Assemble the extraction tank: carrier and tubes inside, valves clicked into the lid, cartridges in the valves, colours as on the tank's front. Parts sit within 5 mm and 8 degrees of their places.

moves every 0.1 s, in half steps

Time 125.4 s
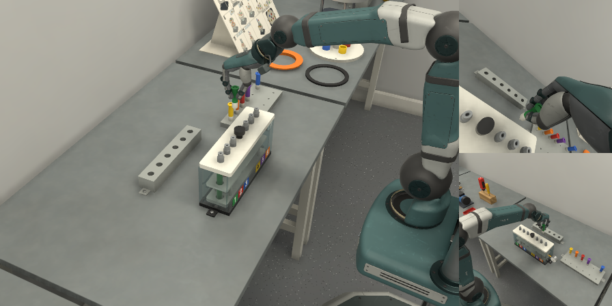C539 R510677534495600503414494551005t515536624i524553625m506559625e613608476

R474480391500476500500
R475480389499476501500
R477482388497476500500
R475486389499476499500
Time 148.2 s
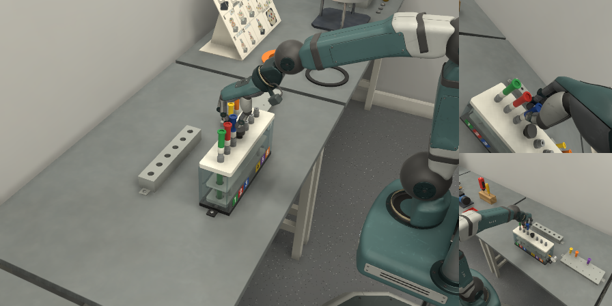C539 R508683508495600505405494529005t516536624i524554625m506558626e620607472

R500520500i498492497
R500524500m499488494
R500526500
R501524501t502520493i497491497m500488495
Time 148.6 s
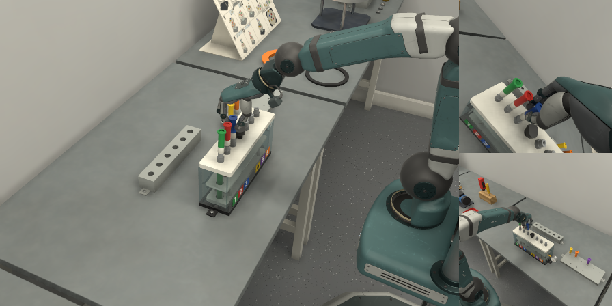C539 R508684508494600506405493529004t516536624i524553625m505558625e619607472

hold
hold
hold
R500506500t501510497i499496498m500494498
R500496500t501500500i501500500m500499500
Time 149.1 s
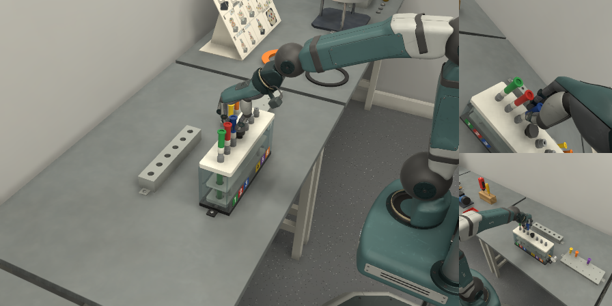C539 R509684508495600505405494529005t516536624i524553625m505558626e619608472

R500494500t500498500i500502500m500502500
R500492500t500496500i500504500m500504500
R500476500t499490500i500513500m500510499
R500456503t499488499i501517499m500511499
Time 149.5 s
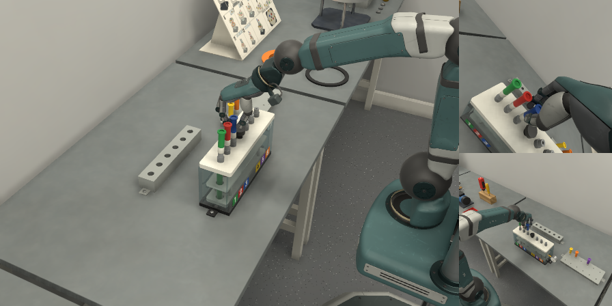C539 R508682508496600505405494529015t516530624i524558625m505563626e620608471

R501434511501502501500t500494500i500512500m501506500
R501426525500506500500t500499500i499504500
R500446554500512500500m501499500
R499478582500518500500
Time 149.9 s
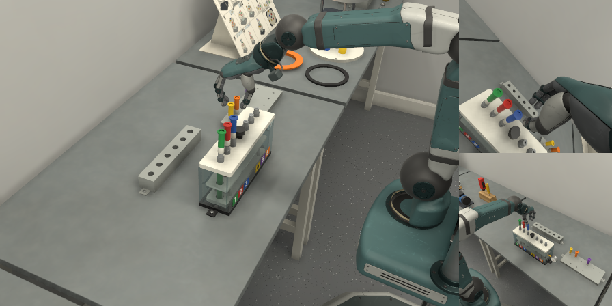C539 R509669513495600506406494533030t515524624i524569625m506569626e621607471

R497510599497522500500
R499528603497524500500
R500538602499522501500
R501546600500520500500
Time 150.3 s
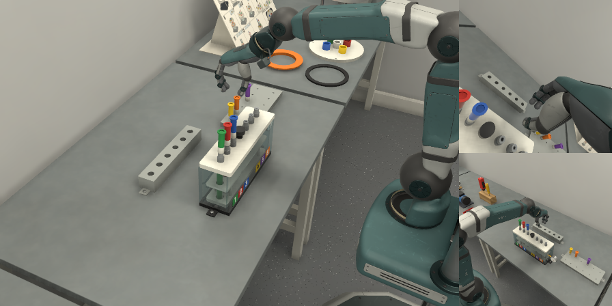C539 R508673533496600504413495548029t515525624i524569625m507569625e612608476

R500548602500520500500
R500550602500518500500
R501550600501518501500
R504552598500518503500
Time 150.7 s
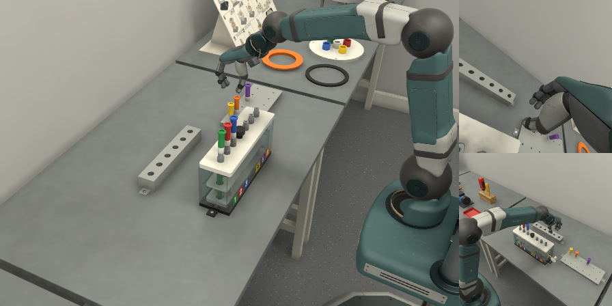C539 R508683554497600504420495560029t515525624i524569625m507569625e603610485

R502556596499516501500
R501560592500514500500
R501568586501512501500
R501576576500512503500
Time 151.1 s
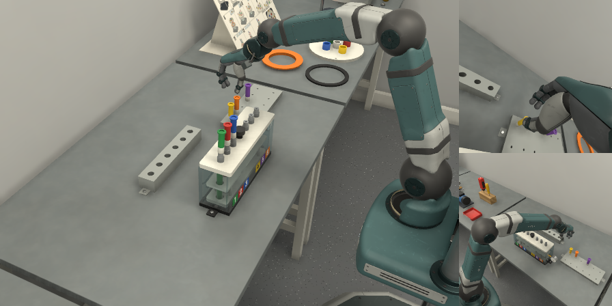C539 R507695573497600504427495568029t515525624i524569625m507569625e594616496

R502586561499510501500
R503592545500506500500
R503582527
R502568510501502501500
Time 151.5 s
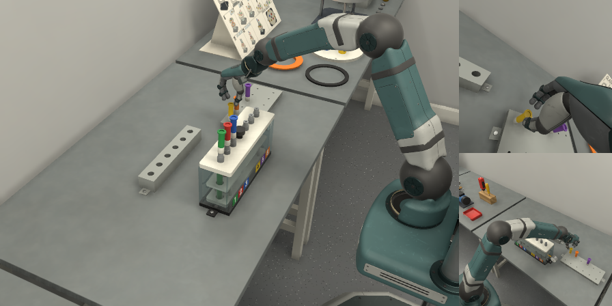C539 R508713582497600503431495572029t515525624i524569625m507569625e587622506

R501548501
R501532501
R500516500
R500504500
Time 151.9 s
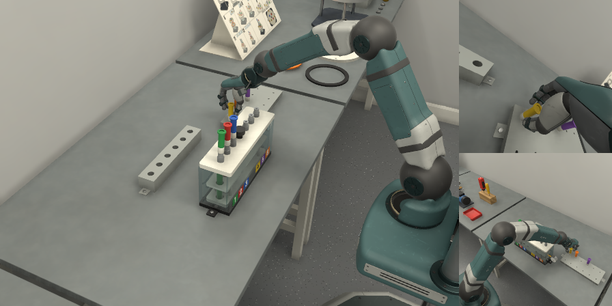C539 R508721583496600503431495572029t515525624i524569625m507569625e585625508

hold
hold
Rt500504500i500496500m500495500
hold
Rt500504500i500496500m500495500
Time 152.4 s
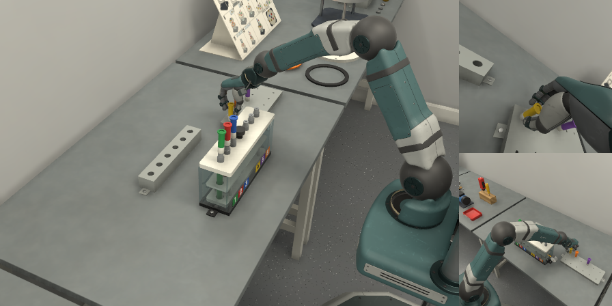C539 R508721583496600504431495572023t515527624i524566625m507565625e585625508

Rt500504500i500496500m500495500
Rt500504500i500496500m500495500
Rt500504500i500496500m500495500
Rt500504500i500495500m500495500
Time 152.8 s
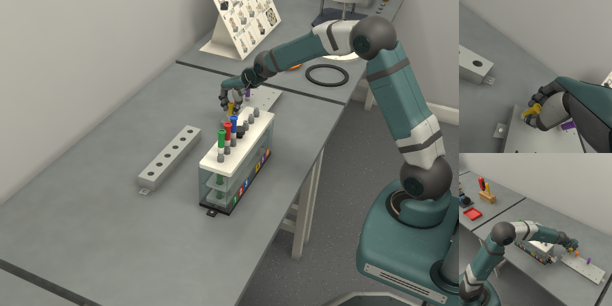C539 R508721583496600504431495572014t516532624i524562625m507560625e585625508

Rt500504500i500495500m500495500
Rt499499500i500495500m500500499
Ri500495500
Rt500506498i500499499m500496498
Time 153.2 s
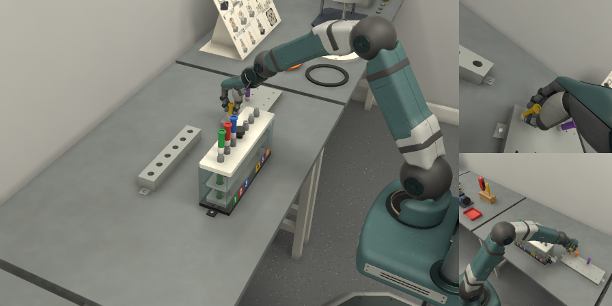C539 R508721583496600504431495572011t515531625i524556626m507558625e585624508

Rt501515496i499497498m499492498
R500496500t502518494i499496497m499491497
R500474500t502516495i499494498
R500446497m500491496
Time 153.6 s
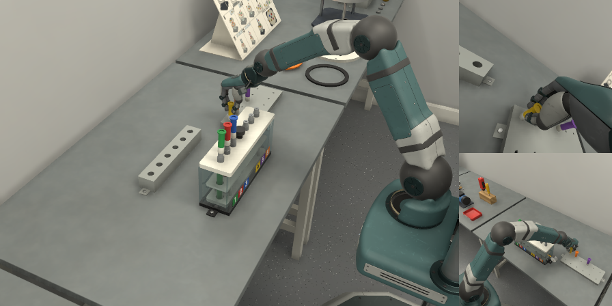C539 R508719583496600504431495572007t516535624i524557625m506557626e585624508

R501420493t501514496
R501408487500498500500
R503402479
R505402470500496500500
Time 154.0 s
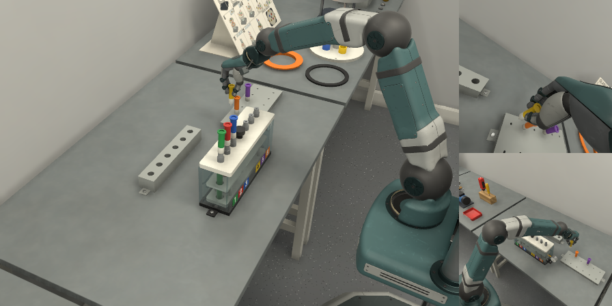C539 R508701580496600504430494571007t516535624i524556625m507557626e591618501

R508408459500494500500
R510418444499494499500
R512434427499492499500
R514448413500490500500t500516494m499490495
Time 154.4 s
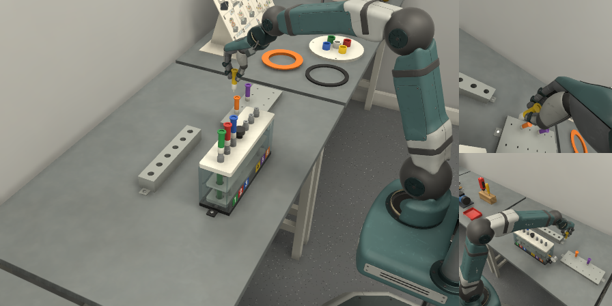C539 R510683569496600504427495568007t516535624i524556625m507557626e599613491

R516468404500488500500t501518493i498493497m499489494
R514484400499486499500t501520492i498492497m499488494
R514494397499484499500
R515500396499484499500
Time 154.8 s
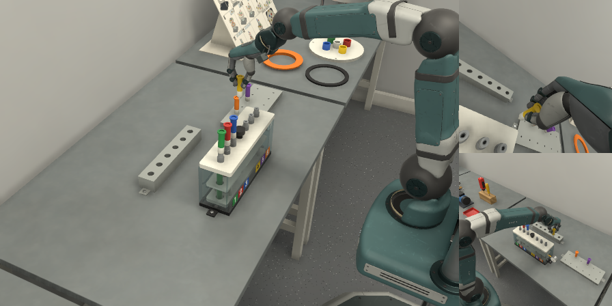C539 R514678548496600504421494560007t516535624i524556625m507557625e610609479

R514500400499484499500
R513500407499486499500
R509502424497488500500
R506502446500490500500
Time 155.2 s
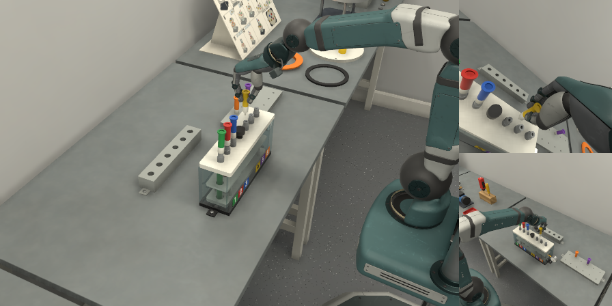C539 R517678530495600503415495552007t516535624i524556625m507557625e619608472

R501500472t500516495i498493498
R499500489t500513496i498495498m498490495
hold
R499500499499500499500
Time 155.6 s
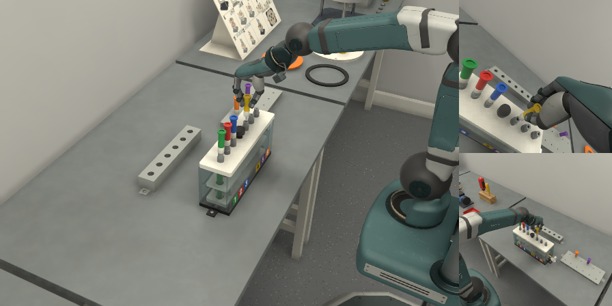C539 R517679526495600503413495550007t516534624i524556625m506556625e621608471

Rm500491496
hold
hold
R497504500
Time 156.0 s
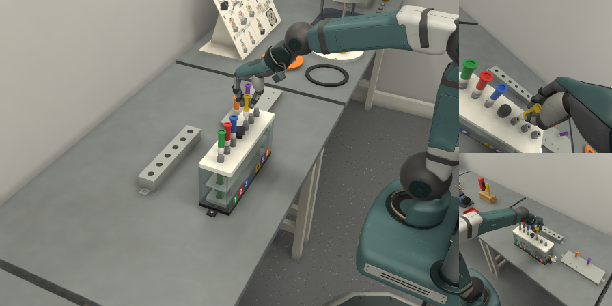C539 R517679526496600502413495550007t516534624i523556625m506557625e621607471

R497508500499500499500
R500512500
R500512500
R500512500
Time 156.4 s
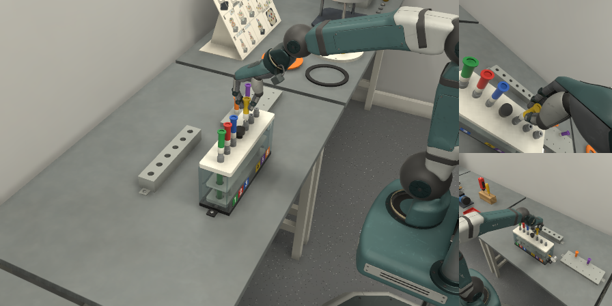C539 R517681526497600502413496550007t516534624i523556625m506557625e620607471

R500514500
R500514500t499515495m499490495
R500516500t499517494i499494498m499489495
R500514500t500519493i499493498m499488494
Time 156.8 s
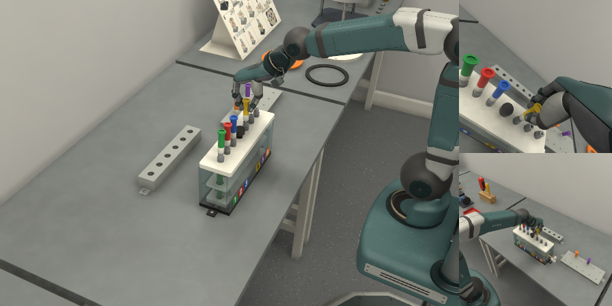C539 R517682526496600502413496550007t516534624i523556625m506556625e620607472

R501514499t500520493
R501518499
R500520500i498493497
R500524500
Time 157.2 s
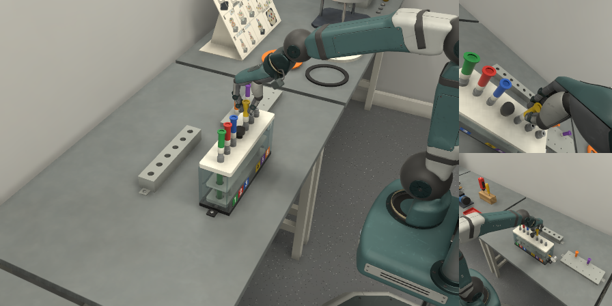C539 R517683526496600502413495550006t516535624i524556625m506556625e619607472

R500526500
hold
Rt501520493i498492497m500490496
hold
hold
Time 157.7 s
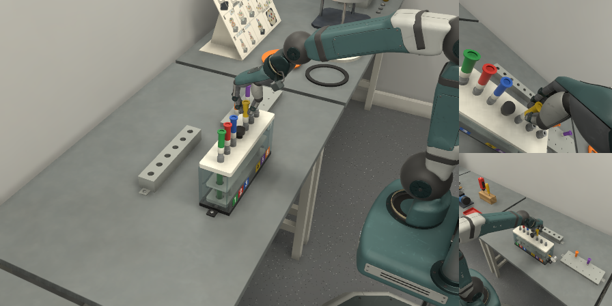C539 R517684526496600502413495550006t516535624i523556625m506556625e619607472

R500506500t501510497i499496499m500495498
R500496500t500499500i500499500m500499500
R500494500t500498500i500502500m500502500
R500490500t500496500i500504500m500504500
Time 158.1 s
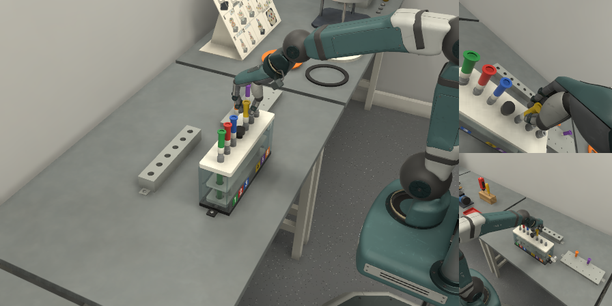C539 R517684526497600502413496550010t516533624i524557625m506557625e619608472

R500474500t500491500i500511500m500512500
R500456500t500490500i500511500m500512500
R501436511500502500500t499495500i500507500m500508500
R501426525500504500500m500502500
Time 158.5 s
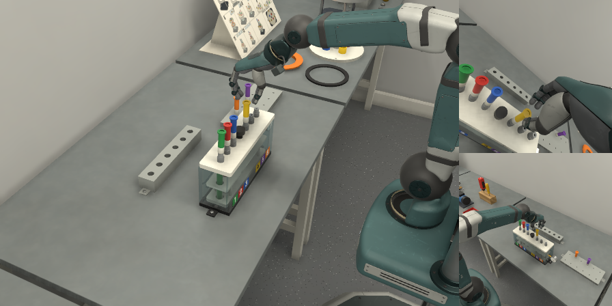C539 R517673527497600502414496551030t515524624i524569625m506569625e621608471

R503444556500510500500
R505474585500518500500
R504504600500520500500
R507522603500520500500
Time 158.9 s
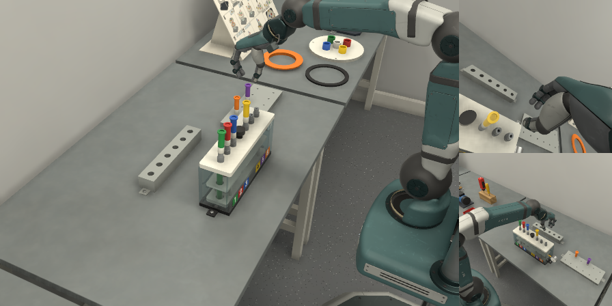C539 R517668542497600502420496559029t515524624i524568625m506569625e616608475

R509534604501518501500
R509540604501518501500
R508544602501516501500
R508544602501516501500
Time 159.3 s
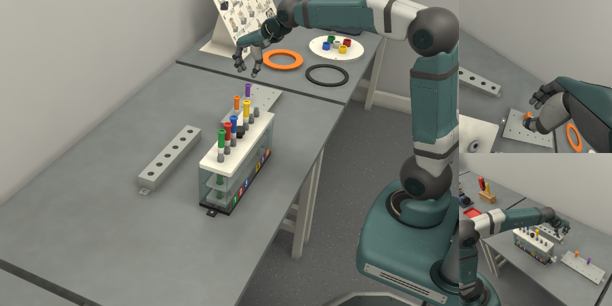C539 R519676563497600502428496569029t515524624i524568625m506569625e607610484

R507544603503514500500
R508544602503514500500
R508544602501514501500
R508544602501514501500
